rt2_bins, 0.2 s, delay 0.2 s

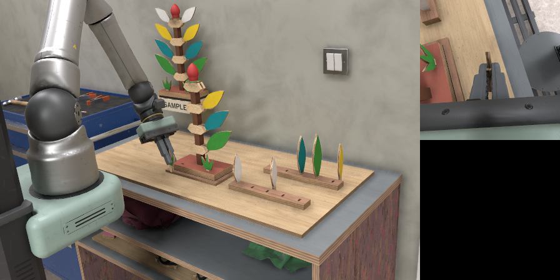R 391 29 97, -13 -56 -82, -98 22 1, 5. Base. Camera -467 -902 593, 70 63 -33, 65 -76 -8

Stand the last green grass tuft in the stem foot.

0 140 140 128 128 128 141 255 128 128 128
